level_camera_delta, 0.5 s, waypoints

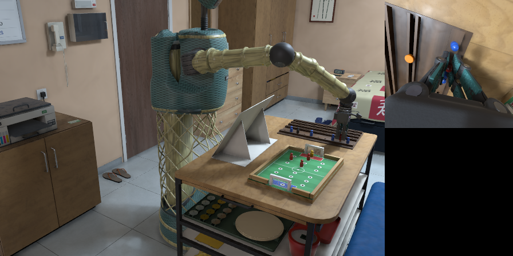R 817 697 1761, 0 100 0, -58 0 -81, 10. Base. Camera 749, 0 34 94, 100 1 0

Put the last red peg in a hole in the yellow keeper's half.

R453449436500501500490 B500500500
